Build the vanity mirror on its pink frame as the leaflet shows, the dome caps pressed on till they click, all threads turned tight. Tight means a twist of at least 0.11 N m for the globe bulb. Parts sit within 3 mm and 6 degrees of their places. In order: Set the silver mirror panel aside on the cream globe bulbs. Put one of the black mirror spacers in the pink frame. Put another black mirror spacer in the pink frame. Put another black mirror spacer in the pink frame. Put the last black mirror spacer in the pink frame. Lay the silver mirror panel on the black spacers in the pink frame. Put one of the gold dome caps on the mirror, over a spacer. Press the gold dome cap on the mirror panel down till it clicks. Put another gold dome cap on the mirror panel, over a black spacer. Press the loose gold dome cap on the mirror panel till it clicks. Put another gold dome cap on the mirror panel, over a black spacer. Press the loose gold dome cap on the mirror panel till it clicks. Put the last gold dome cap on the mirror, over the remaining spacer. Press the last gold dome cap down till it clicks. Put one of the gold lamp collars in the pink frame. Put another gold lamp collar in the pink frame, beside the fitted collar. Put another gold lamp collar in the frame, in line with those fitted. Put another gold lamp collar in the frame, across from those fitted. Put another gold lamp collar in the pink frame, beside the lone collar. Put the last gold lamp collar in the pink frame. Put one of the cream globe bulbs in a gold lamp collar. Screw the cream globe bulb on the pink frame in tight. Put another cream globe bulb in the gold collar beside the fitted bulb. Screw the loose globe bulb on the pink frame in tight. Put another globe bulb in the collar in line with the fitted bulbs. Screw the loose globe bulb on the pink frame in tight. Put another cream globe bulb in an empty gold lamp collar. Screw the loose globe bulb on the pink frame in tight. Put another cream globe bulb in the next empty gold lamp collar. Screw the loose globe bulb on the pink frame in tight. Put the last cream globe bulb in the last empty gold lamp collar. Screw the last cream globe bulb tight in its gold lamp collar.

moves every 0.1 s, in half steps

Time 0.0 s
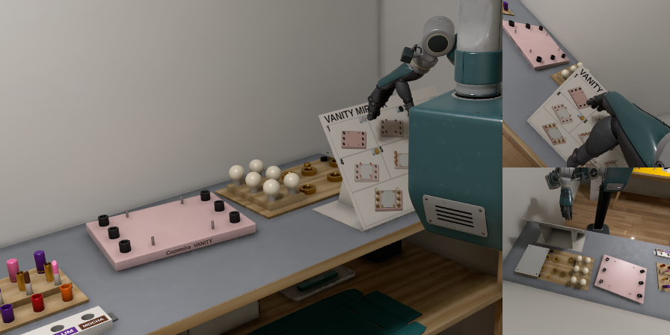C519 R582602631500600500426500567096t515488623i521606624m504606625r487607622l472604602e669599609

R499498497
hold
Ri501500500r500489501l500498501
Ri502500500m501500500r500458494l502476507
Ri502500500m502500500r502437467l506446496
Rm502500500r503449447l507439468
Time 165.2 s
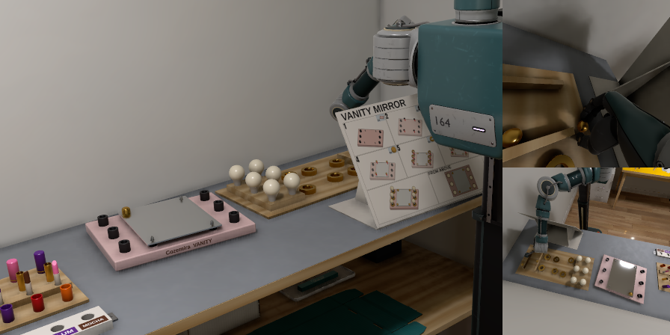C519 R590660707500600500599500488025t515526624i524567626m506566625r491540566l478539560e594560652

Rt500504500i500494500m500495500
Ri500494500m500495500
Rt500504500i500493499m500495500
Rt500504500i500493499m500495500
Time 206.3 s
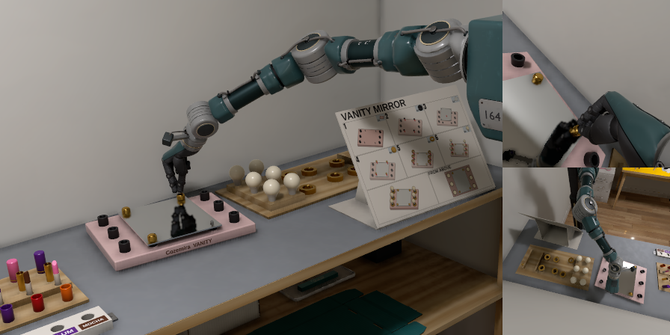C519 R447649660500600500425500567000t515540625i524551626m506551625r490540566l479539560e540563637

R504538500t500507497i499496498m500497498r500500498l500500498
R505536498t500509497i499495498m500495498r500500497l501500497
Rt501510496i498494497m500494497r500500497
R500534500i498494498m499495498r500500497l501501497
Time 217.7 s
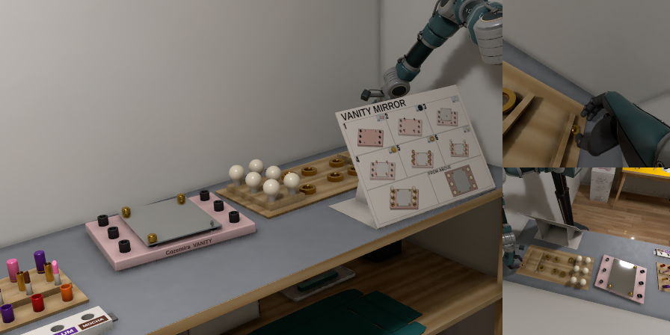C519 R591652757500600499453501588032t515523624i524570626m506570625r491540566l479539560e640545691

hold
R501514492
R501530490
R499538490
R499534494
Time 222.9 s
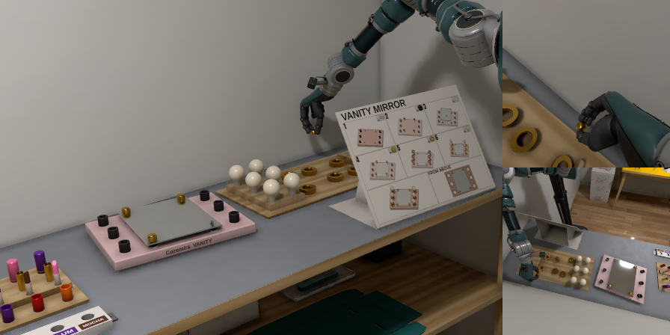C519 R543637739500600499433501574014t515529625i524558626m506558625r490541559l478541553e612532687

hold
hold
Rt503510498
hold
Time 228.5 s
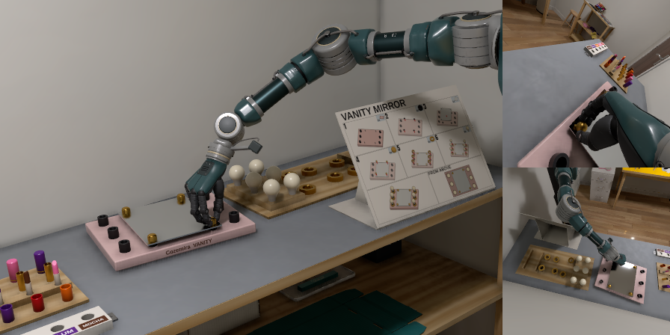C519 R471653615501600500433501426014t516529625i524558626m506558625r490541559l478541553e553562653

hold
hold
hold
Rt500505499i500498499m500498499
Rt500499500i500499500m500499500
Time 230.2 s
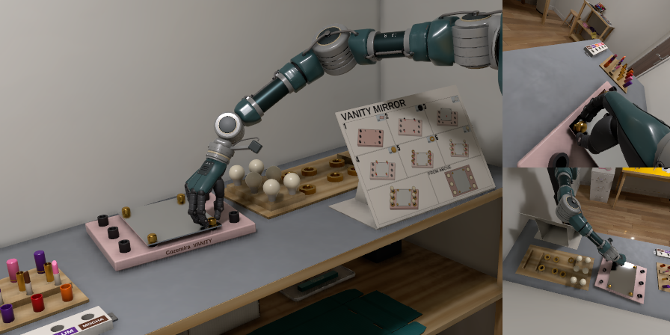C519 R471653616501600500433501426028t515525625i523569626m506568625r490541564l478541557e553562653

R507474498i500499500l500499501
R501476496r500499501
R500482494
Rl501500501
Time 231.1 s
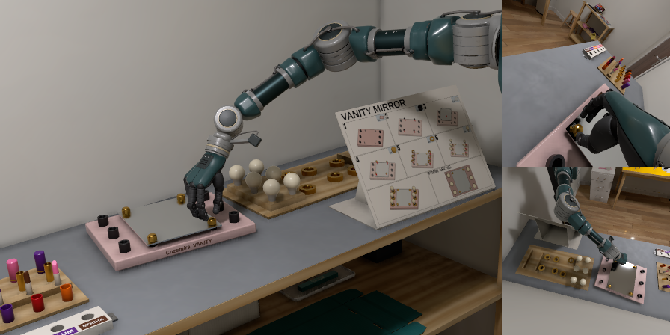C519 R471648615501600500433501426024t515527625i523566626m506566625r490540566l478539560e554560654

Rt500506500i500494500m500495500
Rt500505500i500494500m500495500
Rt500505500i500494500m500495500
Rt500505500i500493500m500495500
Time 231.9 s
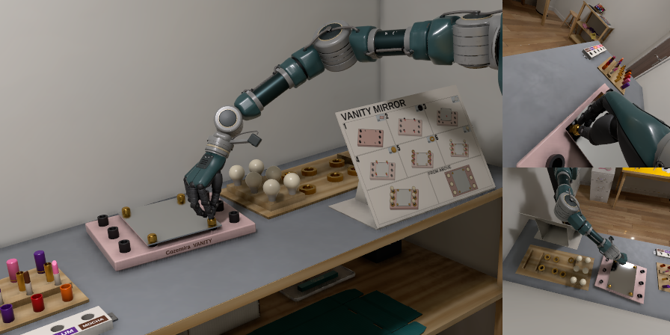C519 R471649615501600500433501426000t515539625i524551626m506554626r490540566l478539560e554560654

R503500499t500504499i500497499m500498499l501500499
R503520499t501508497i499496499m500497498r500500498l501500498
R504538499t501512495i498494498m499495497r500500497l501500497
R506538500t501510497i498494498m500497499r500500497
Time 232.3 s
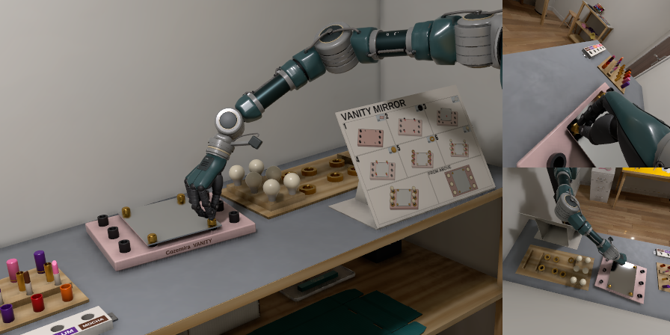C519 R471650616500600500432500426000t515540625i523549625m506550624r490540564l479539558e553561653

Rt501509497i499495498r500500497l500500497
Rr500500497
Rr500501498l500501498
hold
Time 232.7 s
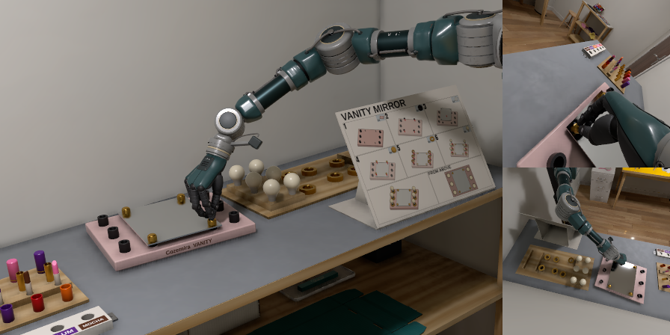C519 R471650616501600500432500426000t515540624i524549625m507550624r490540561l479539555e553562652

R503524497t501507498i499497499m500501500
R503508497t500499499i501505501m500507501r500500502l500500502
R503496497t500489500i501515501m500515501r500499503l500499504
R503490497t500485500i500514500m500517501r500498503l500499504
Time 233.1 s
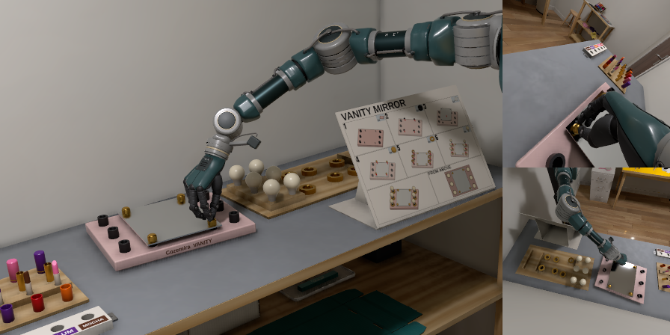C519 R470650615502600501433502426008t515535624i525557626m507560625r490540563l479539557e553561653

R507488498t499485501i499515500r500500502
R511486500t500492500r500500502
R512492502t500498500
R509500503r500500502
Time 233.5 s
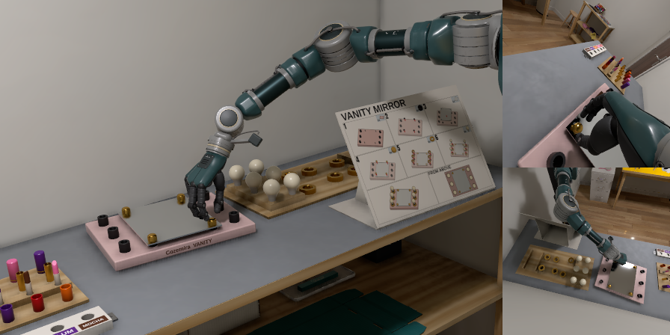C519 R471649616501600500433501426029t515524624i524568626m507569625r490540565l478539559e554560655

R506508502
R504514499
R503516497
R503516499
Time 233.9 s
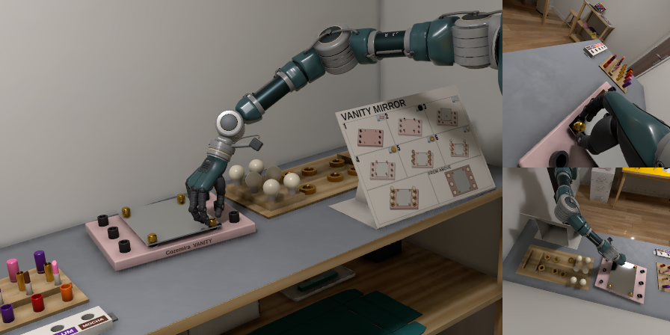C519 R472652616501600500433501426029t515525624i524569626m507569625r490540566l479539559e554562654

R504512499
hold
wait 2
Rt500503500i500497500m500498500
Rt500505500i500494500m500495500
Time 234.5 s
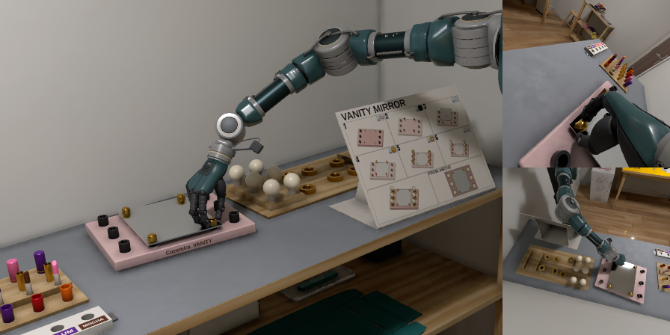C519 R472653616501600500433501426028t515525624i523568626m507568625r490540566l479539559e554562654

Rt500505500i500494500m500495500
Rt500505500i500493500m500495500
Rt500504500i500493499m500495500
Rt500499500i500495499m500495500
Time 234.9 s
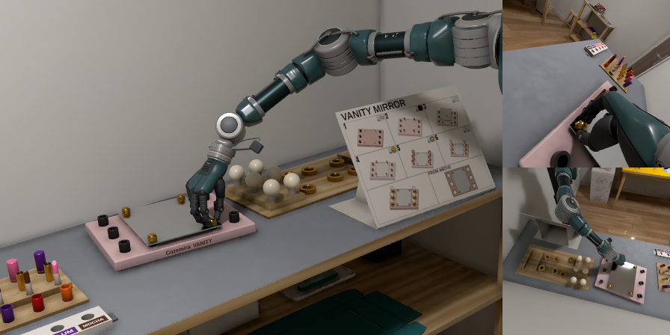C519 R472653616501600500433501426018t515530625i524563626m507563625r490540566l479539559e554562654

Ri500498499m500494500
Rt500505499i499496499m500499499r500501499
Rr500501498l500500499
Rl500501498
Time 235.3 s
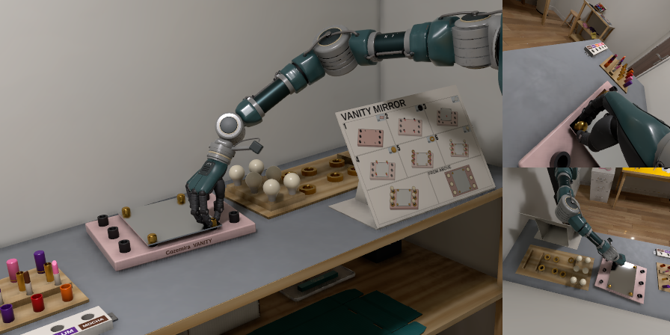C519 R472653616501600500433501426016t515530625i524561626m507561625r490540565l478539559e554562654

R504496499t500504499r500500498
R504494499
Rr499500498
R504492499
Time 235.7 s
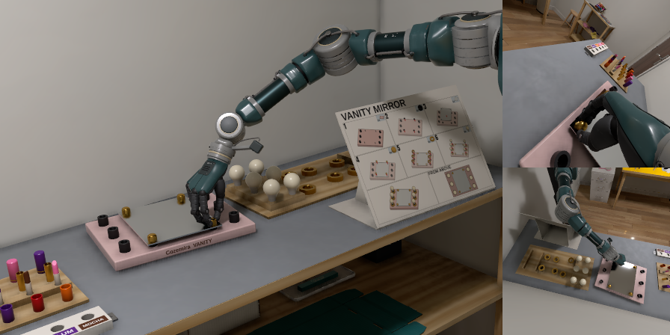C519 R472653616501600500433501426016t515530625i524562626m507562625r490540563l478540557e554562654

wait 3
Rt500502500i500498500
Rt500501500i500499500m500499500
Rt500499500i500501500m500501500
Rt500498500i500502500m500502500
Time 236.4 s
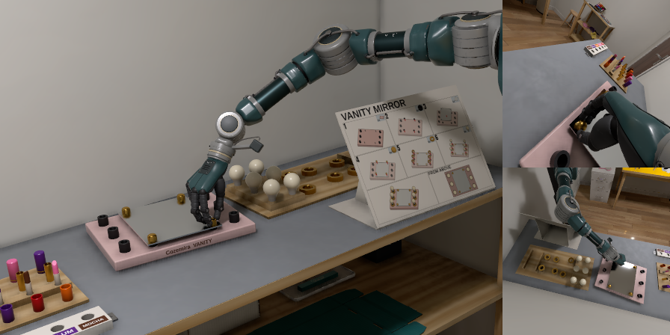C519 R472652616501600500433501426017t515530625i524563627m507562626r490540562l478540557e554562654

Rt500497500i500502500m500503500
Rt500497500i500503500m500503500
R503498499t500492500i499508499m500507500r500500501l500500501
Rt500488500i499513499m500512500r500500502
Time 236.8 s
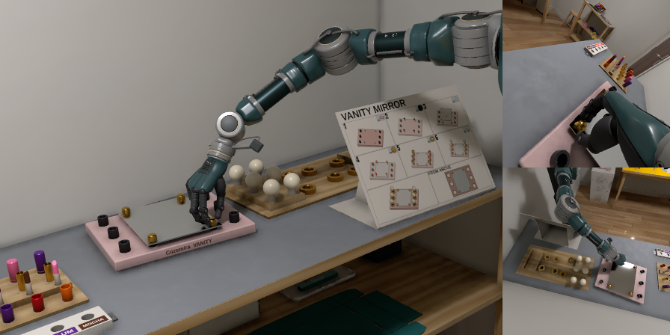C519 R472652616501600500433501426029t515524625i524569626m507568626r490540563l478540557e554562654

Rt500484500i500516499m500516500
Rt500487500i500513500m500514500r500500502l501500501
Ri500508500
hold
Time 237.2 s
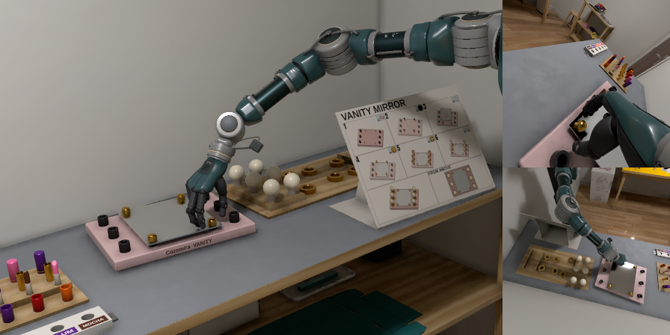C519 R472652616501600500433501426060t515509625i523584626m507584626r490540565l479540559e554562654

Rr500500501l500499501
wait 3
R504490499
R504476499
R508458503
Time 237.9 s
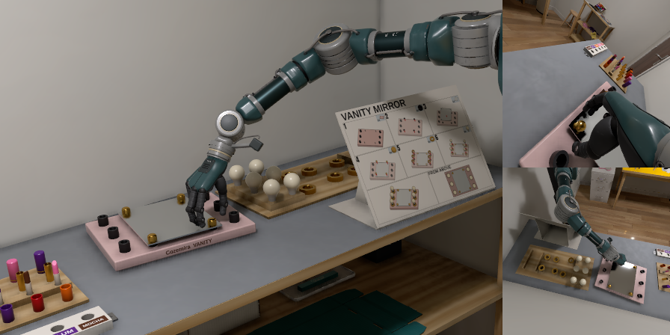C519 R472651616501600500433501426060t515509625i523585626m507584626r490540566l478539559e555561655

R512442509
R526436529
R548440556500502500500
R568452582500506500500
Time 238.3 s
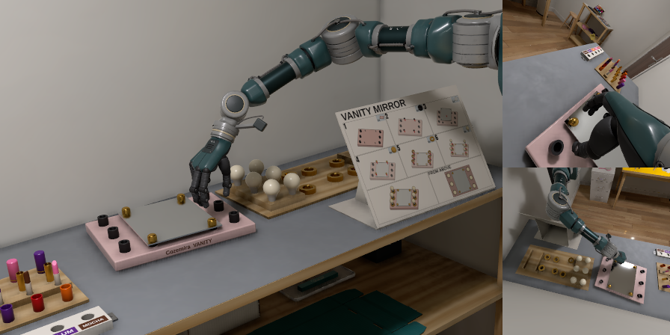C519 R476639622501600501433501426060t515509625i523585626m507584626r490540566l478539559e562557664

R579464597500510500500
R582474602500514500500
R584482603500518500500
R585486606498522499500
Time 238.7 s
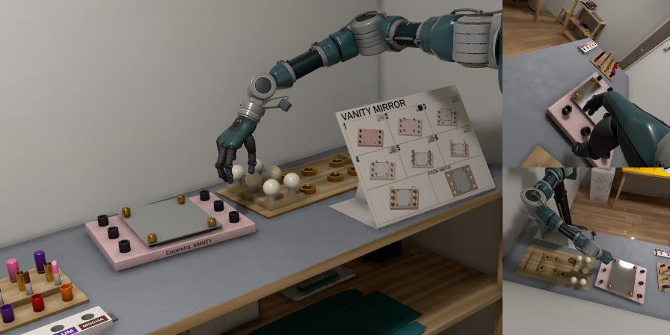C519 R489634640500600500427500431060t515509625i523585626m507584626r490540566l478539559e582557680

R585490606498526499500
R585492606501532498500
R583494605501536498500
R583496605500542500500
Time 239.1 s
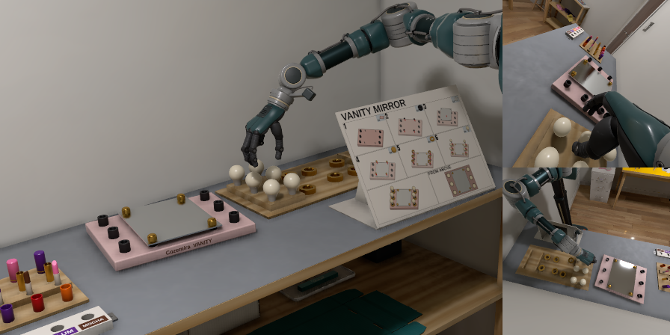C519 R506632661500600500415500447060t515509625i523585626m507584626r490540566l478539559e604554688

R583500605500546500500
R582500602500548500500
R580502602501552498500
R580504602501556498500
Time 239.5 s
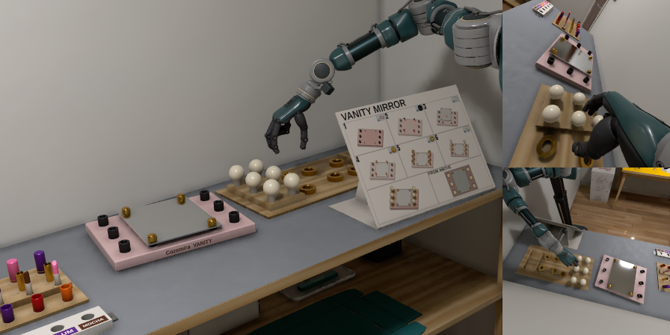C519 R525632686500600500402500482060t515509625i523585626m507584626r490540566l478539559e621546690

R578506601500560500500
R570506589500558500500
R556508569500548500500
R540508553503540499500e461438486
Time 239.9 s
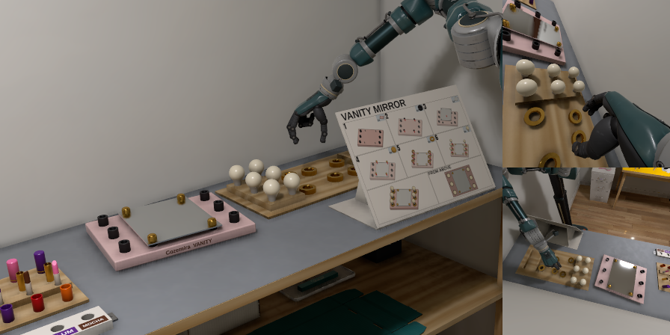C519 R539633704500600499402500521060t515509625i523585626m507584626r490540566l478539559e626533687

R535508545503536499500
R541510551500542500500
R557518570499558502500
R570526583500568500500
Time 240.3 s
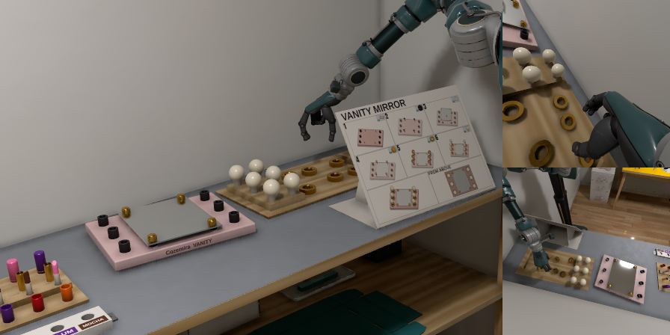C519 R547636716500600499413500549060t515509625i523585626m507584626r490540566l478539559e631534688

R568538582500568500500
R553546566501560498500
R536556547501546498500
R520554527503528499500
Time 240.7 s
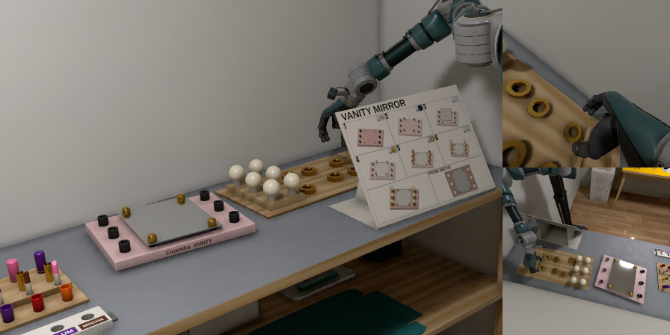C519 R559645731500600499441501580060t515509625i523585626m507584626r490540566l478539559e639549689

R509548512502512501500
R504532501
hold
hold
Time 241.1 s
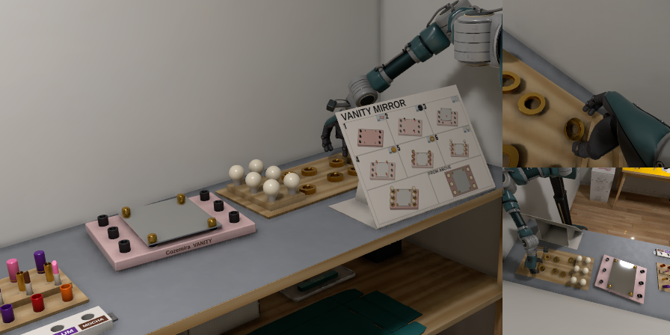C519 R560652732499600499445500583060t515509625i523585626m507584626r490540566l478539559e638555689

hold
hold
R499500497
R497502497
hold
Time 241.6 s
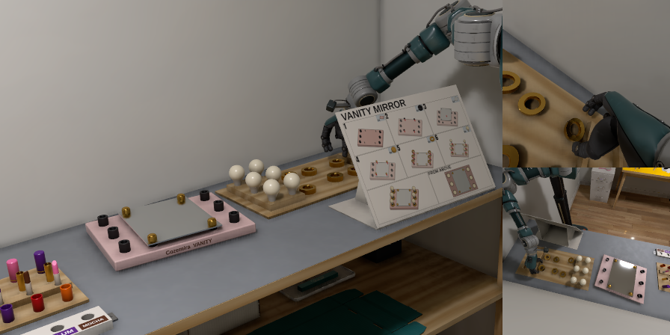C519 R560652732499600499445500583060t515509625i523585626m507584626r490540566l478539559e638555689

hold
R499498496
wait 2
R501512496
R499526496
R499536496
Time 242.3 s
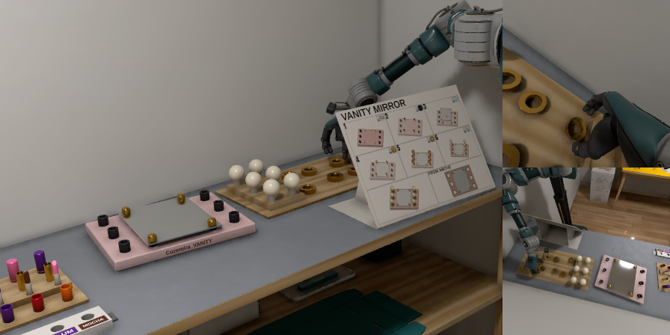C519 R560655732499600499445500583060t515509625i523585626m507584626r490540566l478539559e637557689

R499534496
R501526496
R499516496
hold
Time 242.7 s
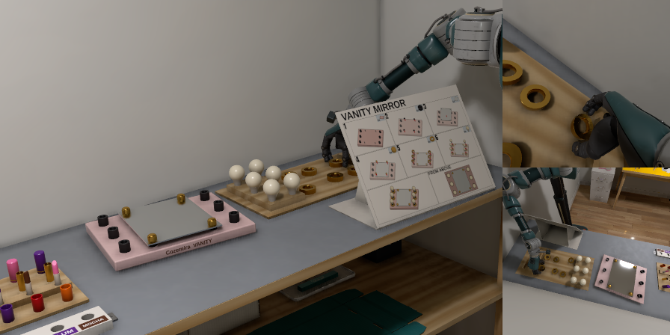C519 R560660732499600499445500583060t515509625i523585626m507584626r490540566l478539559e637562689

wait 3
Rt500502500i500498500m500497500
Rt500504500i500496500m500495500
hold
Rt500504500i500496500m500495500
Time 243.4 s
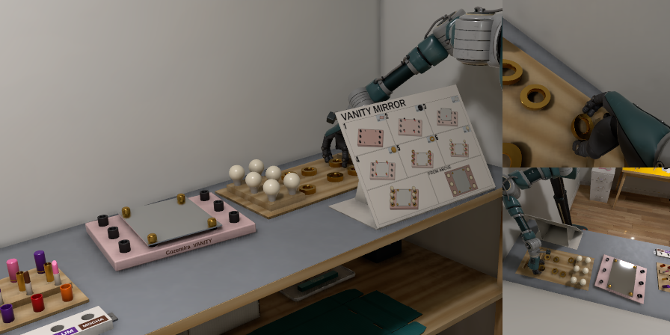C519 R559661732499600500445500583055t515511625i523581626m507581626r490540566l478539559e636562689

Rt500504500i500495500m500495500
Ri500495500m500495500
Rt500504500i500495500m500495500
Rt500504500i500494500m500495500
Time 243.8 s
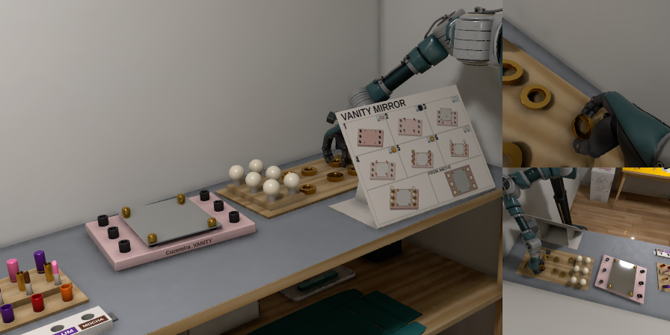C519 R559661732499600499445500583046t515514625i523576626m507575625r490540566l478539559e636562689

Rt500505500i500494500m500495500
Rt500500499i500493500m500499500
Rt500504499i500498499m500498499
Rt501509499i500496499m500497499r500500498l501500499
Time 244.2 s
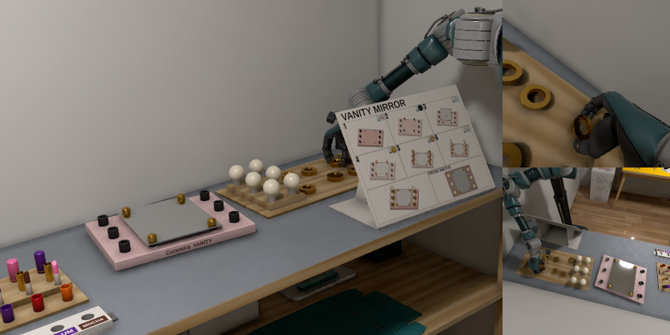C519 R559660732499600500445500583043t515514624i524572626m507573626r490540566l478539559e636562689

Rt501514498i499495498m499495498r500500497l501500497
hold
R499498497t501513498i499493498m500494498r500500497l501501497
R499486497i500493499r500500497l501501497
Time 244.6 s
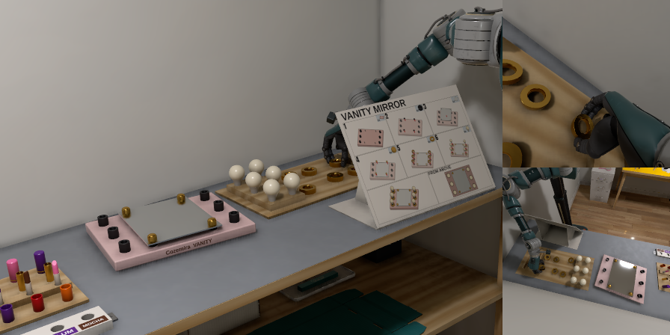C519 R559661732499600499445500583041t515517624i523573625m506572625r490540563l479539556e636562689

R499470497m500494499
R499448496r500500497l500500498
R495432492
R474424478500498500500i499493499r500501497l500500498
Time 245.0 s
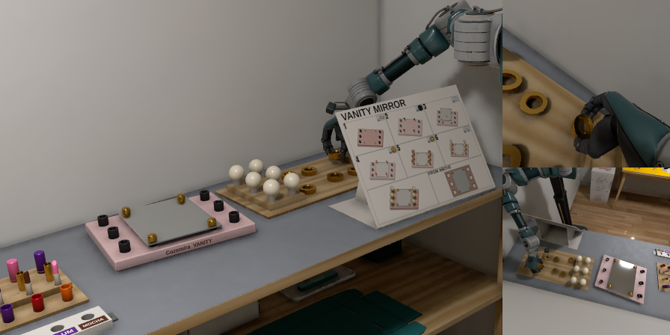C519 R559654732499600500445500583041t515517624i524573625m506572625r490540560l479540554e638555689

R449424460500494500500
R421436441501490498500e460472505
R404450431501488498500r500501498l500501499e445486505
R395464425500486500500e434502506
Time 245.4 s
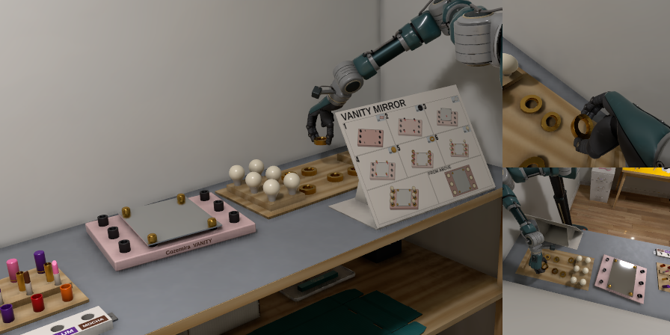C519 R545639722500600500440500580041t515517624i524573626m506572625r490541557l479540552e632548690

R394474423498486499500
R394482423500486500500r500502499l500501499
R392490422500486500500
R392494422499486502500
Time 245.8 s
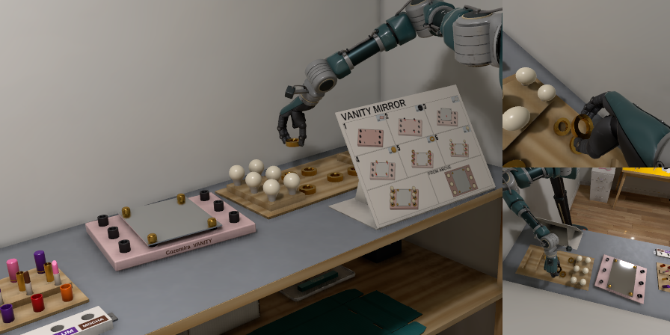C519 R526635709500600500433501574041t515517624i524573626m506572625r490542556l478541551e616549690

R392496422500486500500e401520485
R392496422502486501500e401520479
R392498422502486501500e400518472
R394502423499486502500
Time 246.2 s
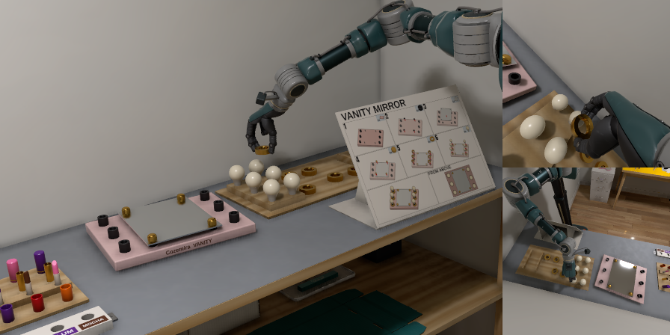C519 R504635693500600500426501567041t515517624i524573626m506572625r490543556l478542551e597553686

R394504423499486502500
R394506423502486501500
R396510424502486501500
R401516428499486502500
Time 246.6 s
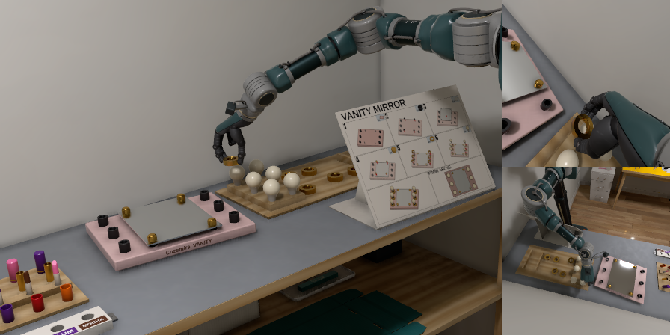C519 R480637676501600500419501559041t515517624i524573626m506572625r490543556l478542551e576555676

R411522435499488502500
R431530449501490503500
R454536464502494501500
R477536481e460512453
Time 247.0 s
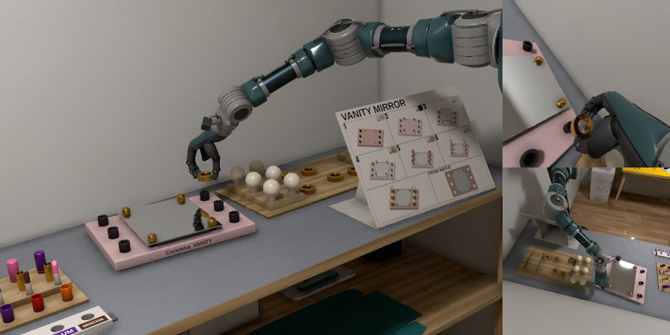C519 R464643665501600500415500553041t515517624i524573626m506572625r490543556l478542551e561559663

R494532493e474508467
R503518499499500502500e487510484
hold
R504498499
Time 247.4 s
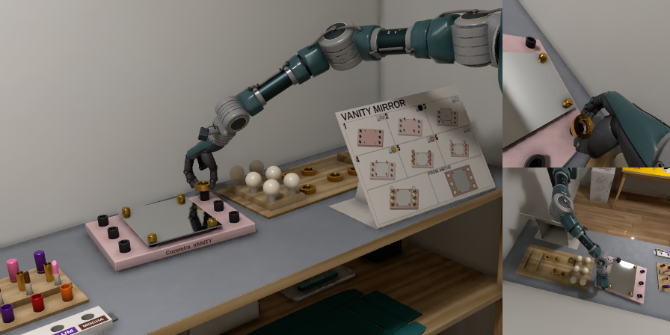C519 R463648665500600500415501553041t515517624i524573626m506572625r490543556l478542551e558561660

hold
hold
hold
hold
R507496498
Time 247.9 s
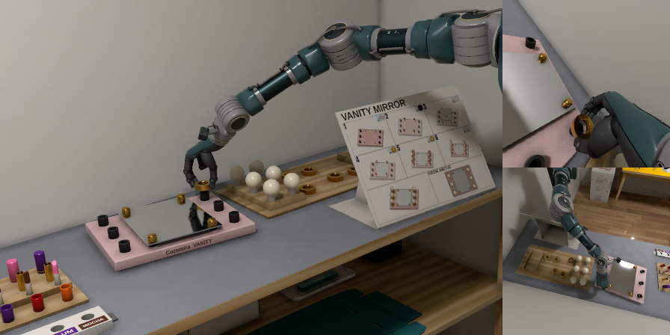C519 R463648665500600500415500553041t515517624i524573626m506572625r490543556l478542551e558560660

R509496499
hold
hold
hold
R504512501
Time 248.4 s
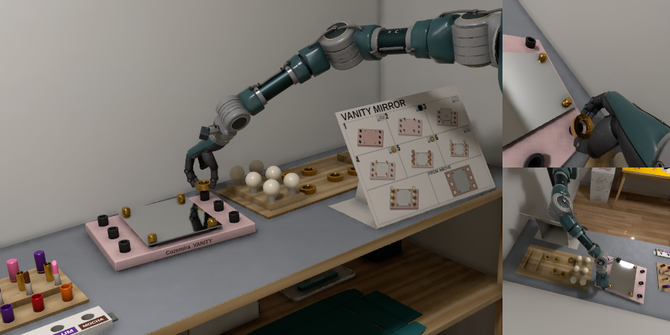C519 R463648665500600500415500553041t515517624i524573626m506572625r490543556l478542551e559560660

R504526501t500512498i498493498m500494498
R502534501
R503532499
R504524499
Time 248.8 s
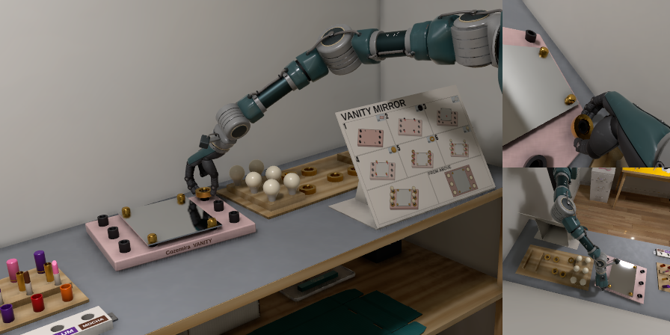C519 R463654665501600500415501553041t515516624i523572625m506572625r490543556l478542551e557563657

R507514498
hold
hold
hold
Rt500506500i500497500m500497500
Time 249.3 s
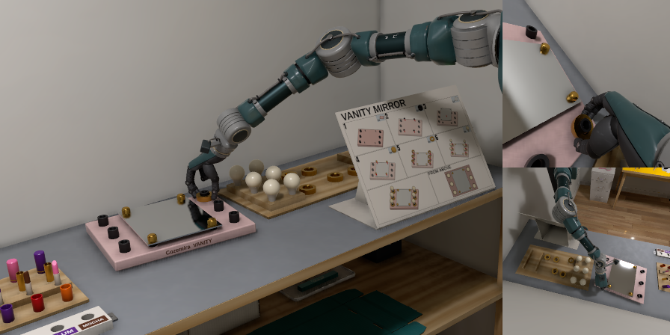C519 R463656665500600500415501553041t515516624i523572625m506572625r490543556l478542551e556564656

Rt500499500i500499500m500499500
Ri500501500m500501500
Rt500499500i500502500m500502500
Rt500499500i500502500m500503500
Rt500498500i500503500m500503500
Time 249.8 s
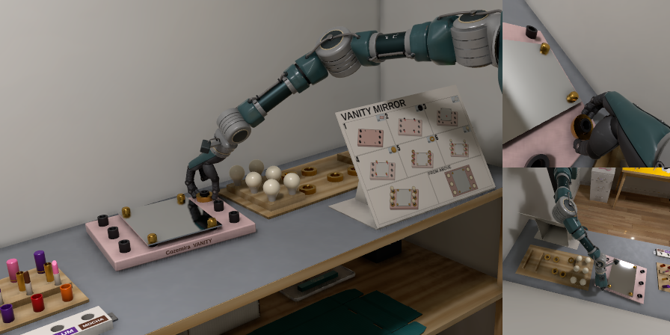C519 R463656665500600500415501553045t515514624i523574625m506574625r490543556l478542551e556564656

Rt500493500i500509500m500510500r500498504l500499503
R503498499t500495500
Rt500497500i500507500r500498507l501498506
Rl500499503
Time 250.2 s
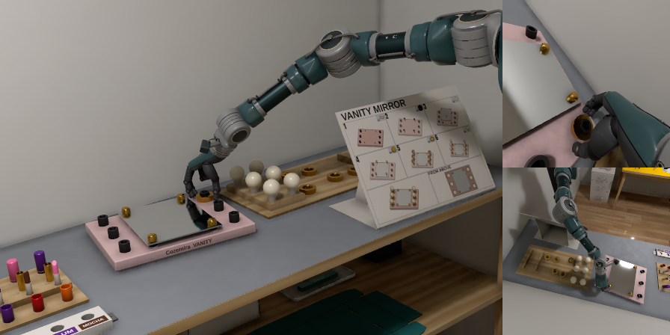C519 R463656665500600500415501553059t515509624i523583625m506583625r490541560l478540554e556564656

Rt500501500m500502500l500500503
Rr500500502l500500502
Ri501500500r500500502
Rl501499503
R507490498r500500502l501500501
